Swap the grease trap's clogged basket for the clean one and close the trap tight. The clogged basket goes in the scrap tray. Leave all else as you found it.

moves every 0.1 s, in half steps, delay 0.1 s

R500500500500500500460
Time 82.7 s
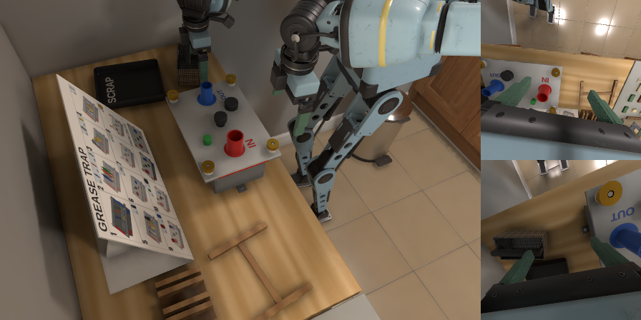C554 R480683466499600500530500405110e509655532 L532650392500600500529500404110e601574363

R493492495500500500460
R482478490500500500460e483466492
R471462482500500498460e472440490
R462454477500500498466e471424482
R460452475e478424477
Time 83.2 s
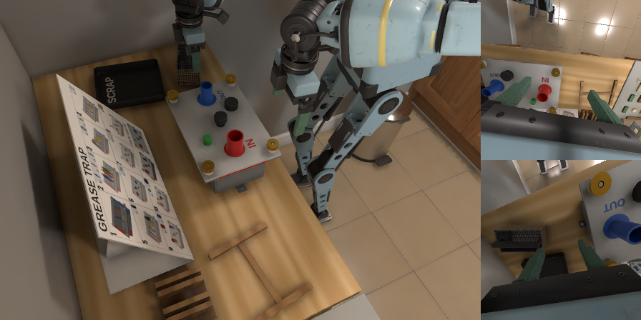C554 R474676462500600500530500405051e505644530 L532650392500600500529500404110e601574363

R465456479e486436476
R473466484
R480476489
R489486492
R495494497
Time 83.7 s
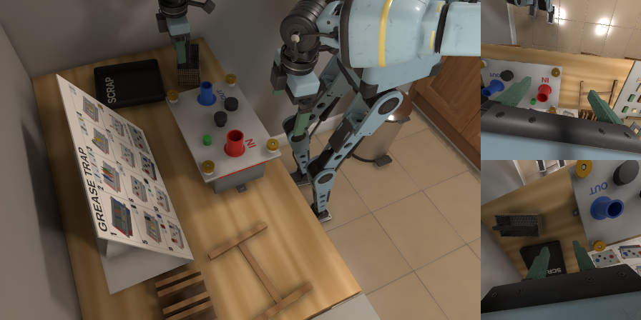C554 R468668458500600500530500405046e503632524 L532650392500600500529500404110e601574363

hold
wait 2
B500501500
B501504500
B502508499
B504512499
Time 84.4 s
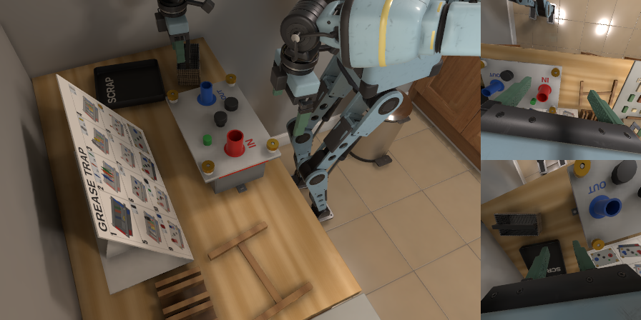C554 R468668457500600500530500405046e503632522 L532650392500600500529500404110e601574361

B505516499
B506520499
B506523498
B507526498
B508529498
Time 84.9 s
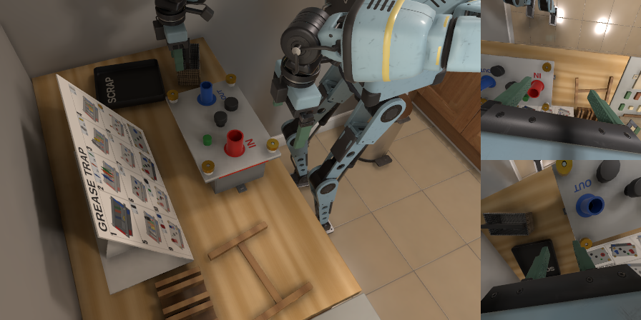C554 R468668447500600500530500405046e504632511 L532650381500600500529500404110e600574350

B509532498
B509534497
B510536497
B511537497
B511538497
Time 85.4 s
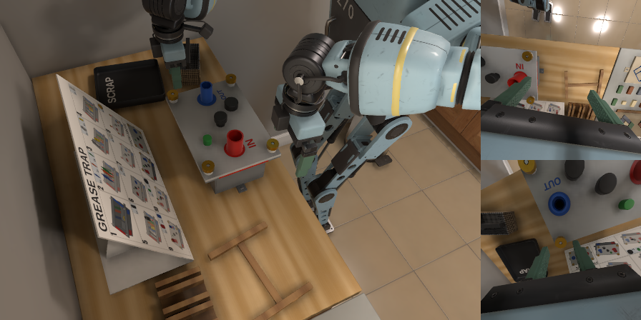C554 R468668430500600500529500404046e504632493 L532650363500600500528500404110e600574331

B511538497
B511538497
B510538497
B510537497
B510536497
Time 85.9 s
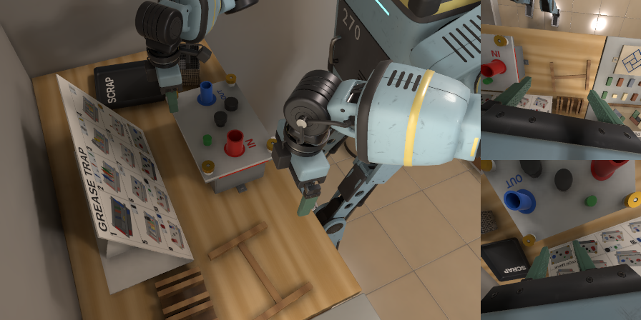C554 R467668410500600500528500404046e505632473 L530650342500600500527500404110e598574309

B510535498
B509533498
B509531498
R500500502 B508528498
B507525498
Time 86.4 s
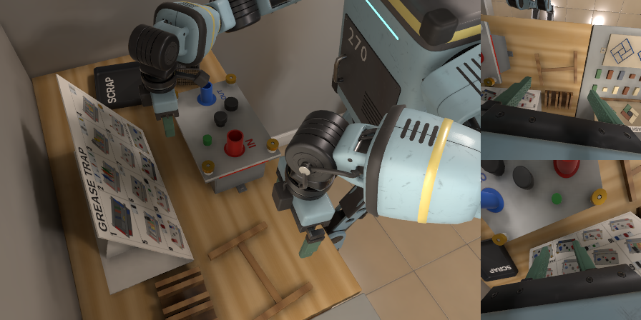C554 R467668392500600500527500404046e505632455 L530650324500600500526500403110e597574291

B506522498
B505518498
B504514499
B503510499
B502507500
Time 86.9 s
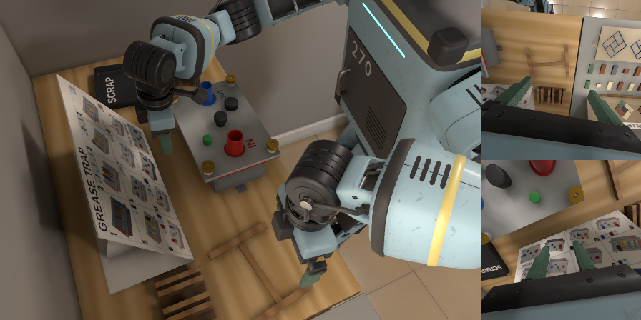C554 R467668382500600500526500404046e505632446 L529650314500600500525500403110e596574282

hold
hold
hold
hold
hold
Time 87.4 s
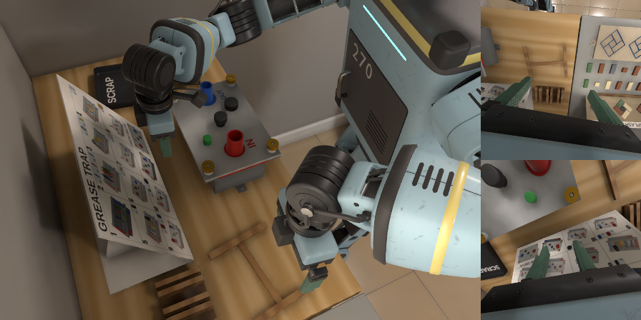C554 R467668382500600500526500404046e505632446 L529650313500600500525500403110e596574281

hold
hold
L502498498
L503498495500498500500
L505498491
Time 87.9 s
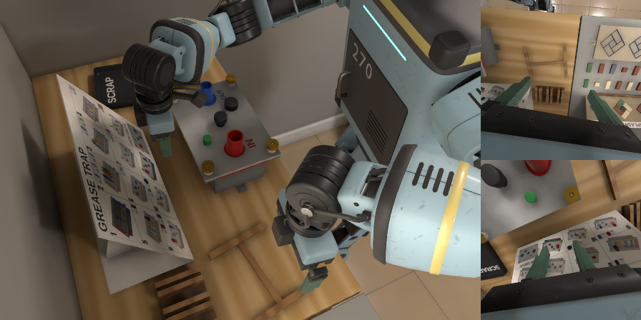C554 R467668381500600500526500404046e505632446 L529650312500600500525500403110e597575281

L506496487500496502500
L510494482500494502500e520498497
L511494480500494502500e520496499
L513492480500492502500e526498496
L517492477500492502500e529504494
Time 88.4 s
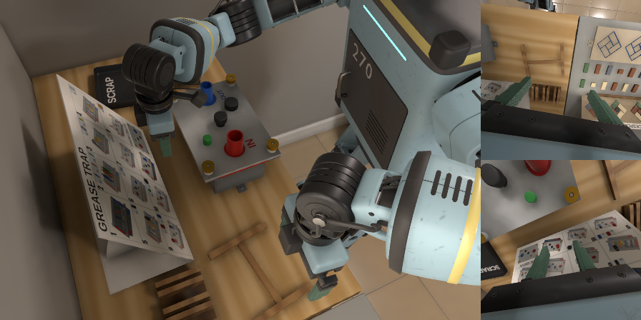C554 R467668381500600500527500404046e505633446 L531648308498600500530501405110e602575279

L519492475500492502500e533504493
L521496475502490502500e535506493
L521492475503490504500e539510492
L523494475505490503500e543512492
L525498476505490503500e541516492
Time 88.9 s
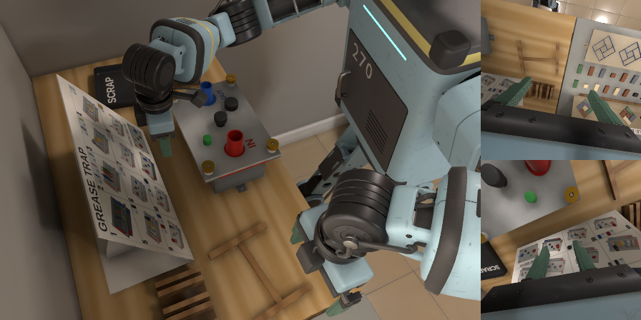C554 R467668381500600500526500404046e505633446 L537646302495600502538503408110e613577277

L523498480505490503500e541522490
L524502482507490503500e541526490
L524504484508490503500e541530490
L523504491511492505500e539530492
L522508497511494505500e537532493
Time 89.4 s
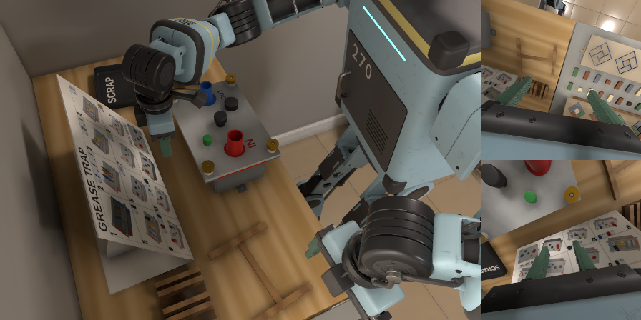C554 R467668381500600500526500404046e505632446 L543647297491599508547511412110e624585275

L518510501511494505500
L515512506513496504500
L512514512515498504500
L507514519515502504500e515546492
L504514526513504504500e507554491
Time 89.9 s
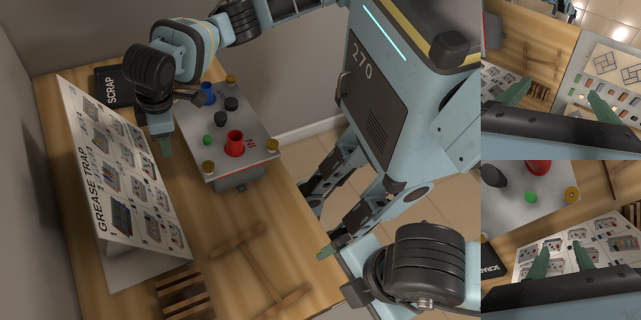C554 R467668381500600500526500404046e505632446 L548650298486597520549524416110e631597273

L498514531513506504500e505554491
L495514537515508504500e493554491
L492512544515510504500e486552490
L488504546513512506500
Re500504500 L487510550513514504500e473552494
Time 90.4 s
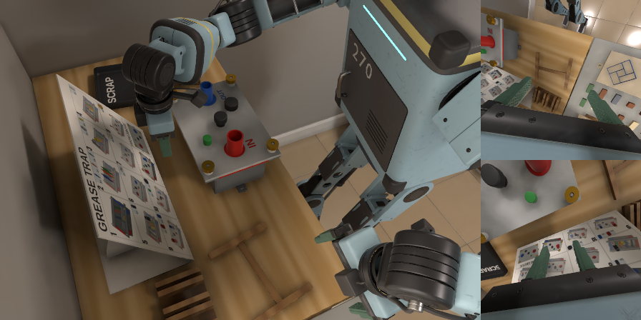C554 R467667381500600500527500404046e506632445 L546653308484593533541537417110e629611270

L485506553511516505500e467542495
L482498561509520505500e459538494
L485498563507522505500e451534497
L486492559503522506500e451522499
L488494556501524504500e445516500
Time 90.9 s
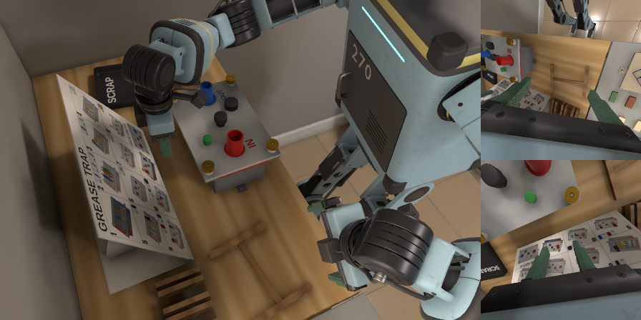C554 R467668381500600500526500404046e505632446 L542653323486589543525545414110e618621269

L488492556501524504500e442510502
L490490554499524504500e440504505
L493490551494524503500e442496504
L497490549492524503500e442490506
L498490545492524503500e445484508
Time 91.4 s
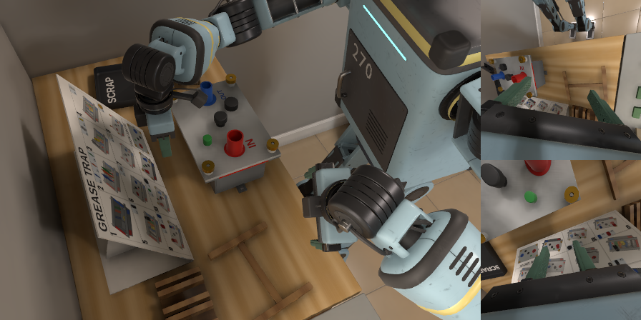C554 R467668381500600500526500404046e505632446 L540651337494590542504543410110e602621270

L499492538490522503500e447480510
L501492534488522504500e451474509
L502492530486520502500e451470511
L504492526484520502500e453468513
L503492522484518502500e460464514
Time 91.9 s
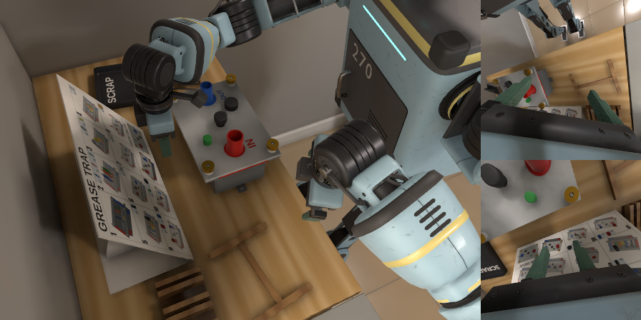C554 R467668381500600500526500404046e505633446 L540649347499594533484532407110e588614273

L505494518484516502500e465462513
L504496514484514502500e468462515
L503496510484514502500e472464514
L503494506484512502500e476464514
L505496503484510502500e480466513
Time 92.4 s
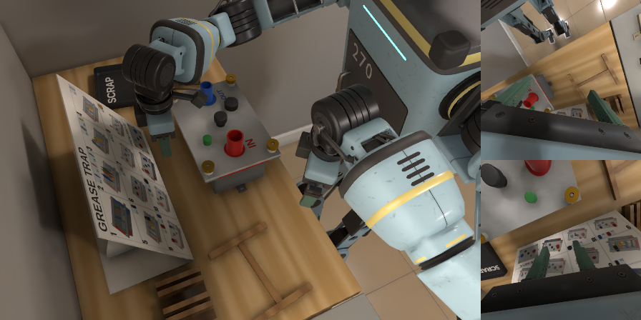C554 R467668381500600500526500404046e505632446 L541647351501598518470518406110e580604277

L504498501486510502500e482468515
L502496500488508502500e486470514
L502498500488506500500e486474512
L502498498490506501500e492474511
L502496498492504501500
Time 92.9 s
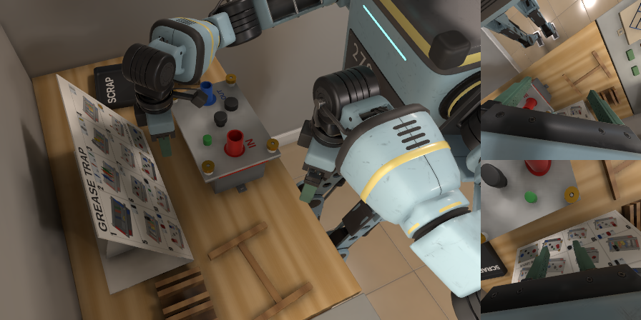C554 R467668381500600500526500404046e505632446 L542647351501600506462506407110e576596280

L502496498492504501500
L502498498494502501500e495486507
L502500500496502501500e499486504
L500500500
hold
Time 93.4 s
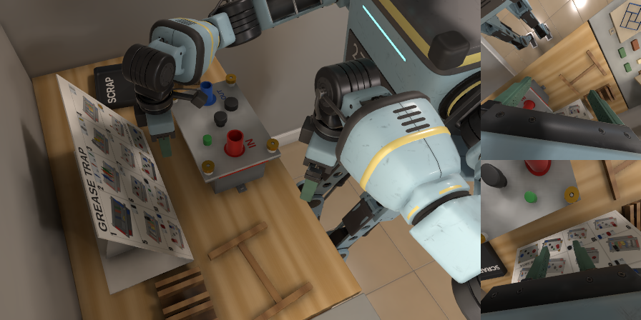C554 R467668381500600500526500404046e505632446 L542646351500600500460500408110e575593281

hold
hold
hold
R500500514500520500500e495498519 L499504506500524500460
R499500533500542500500e486494540 L498508514500550500460
R497502551500556502500e481492563 L493510523500564500460
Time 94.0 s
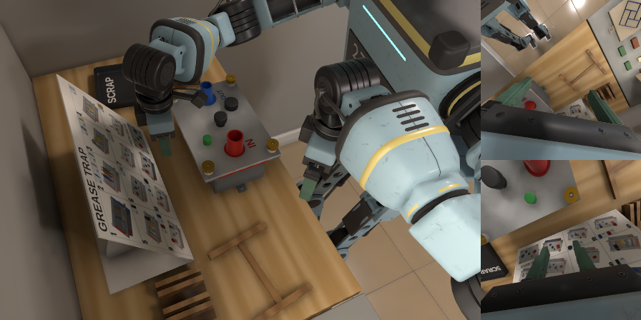C554 R467668383500600500517500401046e504632450 L542647352500600500449500414094e574593282

R497504565500564500500e477490580 L490514530498574500460
R497502581500572500500e477482594 L489518536500582500473
R499504593500578498500e486488601 L490522540500586498500
R499502595500582498500e494488600 L486524546500592500500
R499506593500584498500e501498593 L485528553500596500500
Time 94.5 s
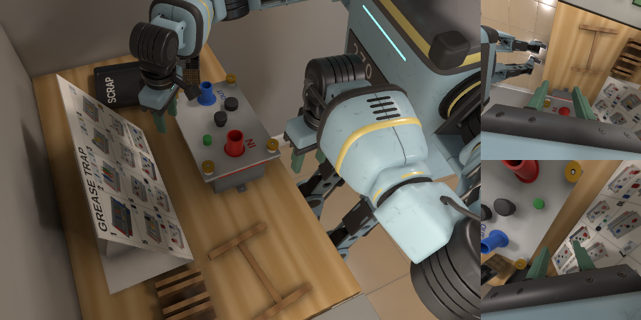C554 R466669404500600500454500411046e499629475 L539651361500600499405500470046e562597289

R499506589502586500500 L484530555500602500500
R497504581502584500500 L484528557502606500500
R498502569500582500500 L484528555502606500500e454522545
R501504561500580500500 L483528553502608502500e458520546
R499502551502574500500 L487526550500610502500e462520544
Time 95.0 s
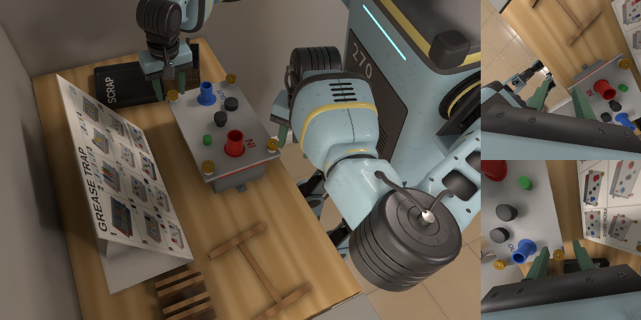C554 R466670425500600500405500469046e502632493 L535659375500600500421500562046e548603301

R498500541500568500500 L488524546500610500500e468520543
R500502530500560500500 L488522542500608500500e471520538
R501502520500550500500 L487520538502606500500e477518536
R500502512502530498500 L489520534500604500500e480518531
R499498504500510500500 L490516532500600502500e484512529
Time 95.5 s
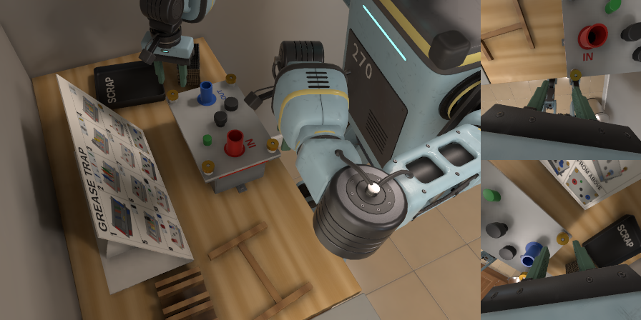C554 R466671434500600500403500524046e504634499 L531665387500600500510500600046e541608312

L494516527500596500500
L493514523500592500500
L493510521502584500500
L494508517502578500500
L498506512500570500500
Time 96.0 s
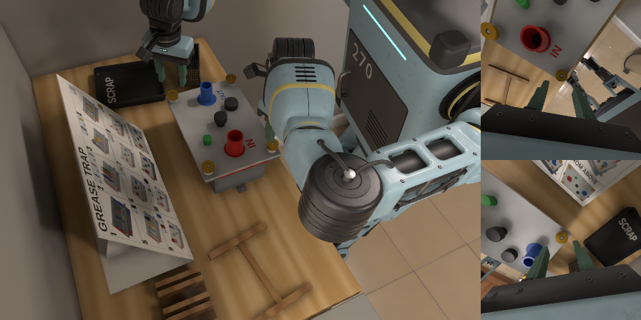C554 R466671434500600500403500525046e504634499 L529669394500600500581500559046e538612318

L497504508500558500500
L499504506500534500500
L500502502500512500500
hold
hold
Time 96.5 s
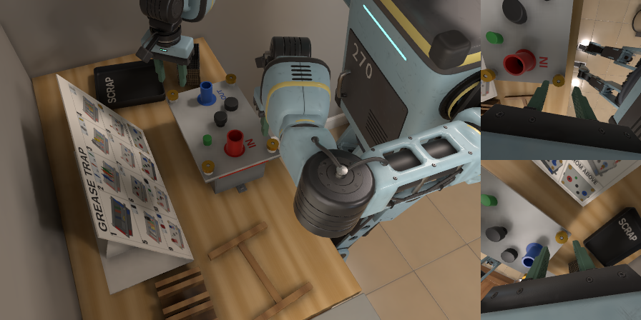C554 R466671434500600500403500525046e504634499 L529670396500600500596500527046e537612319

hold
R497530494500494500500 L497528496500496500500e501510496
R493558491500488500500 L495558493500494500500e503526493
R495564493 L497564494e501534496
R497544496500496500500 L498546498
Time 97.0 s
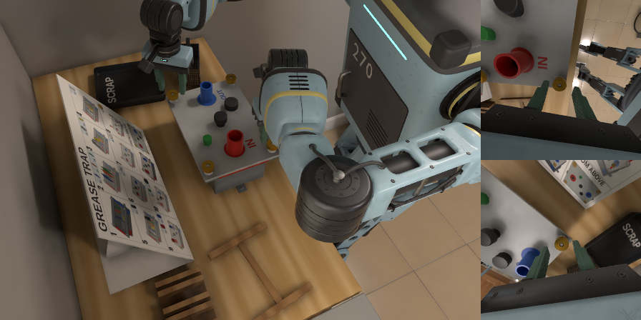C554 R465680433500600500402500520046e505637498 L528679394500600500595500530046e537617319

R500526500 L500526500
R500508502 L502508500
hold
hold
hold
R500500502500500500474 L498500500500500500474
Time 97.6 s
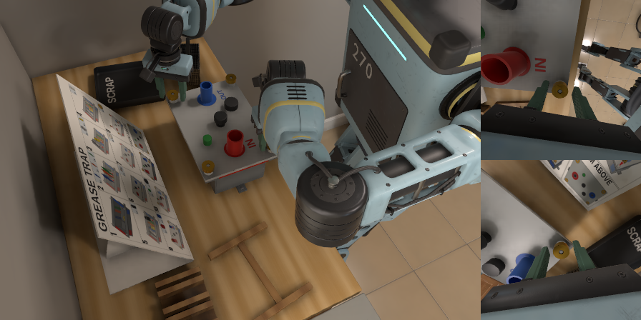C554 R465683433500600500402500519046e505639498 L528683394500600500595500530046e538619319

R500500502500498500500 L498500500500498500500
R500500502500486500500 L500502500500486500500
R502500500500468500500 L502502500500468500500
R500500500500434500500 L502500500500434500500
R500500500500404500500e497486505 L502500500500402500500
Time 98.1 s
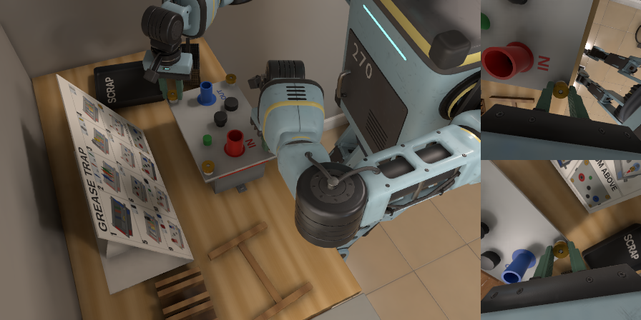C554 R465683434500600500400500493027e505638499 L528683394500600500585500553028e538620319

R500500500498390500500 L502500500500386500500
R500500500498384500500 L502500500500384500500
R500500500500384500500 L502500500500384500500e502508500
R500500500500386500500 L502500500500386500500
R500500500500386500500e496484503 L502500502500386500500
